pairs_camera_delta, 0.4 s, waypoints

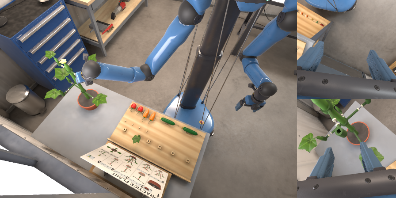R -353 -105 903, -49 9 87, 82 -29 49, 57. L 604 61 1025, 2 49 87, 99 9 -7, 94. Base. Camera 1158, -2 -49 -87

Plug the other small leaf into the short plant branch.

R: position x=+90 y=+108 z=+50 rotation rx=-14.3 ry=+6.7 rz=+15.4 | L: position x=+0 y=+0 z=+0 | base forward=+0 left=+0 turn_left=+0.0
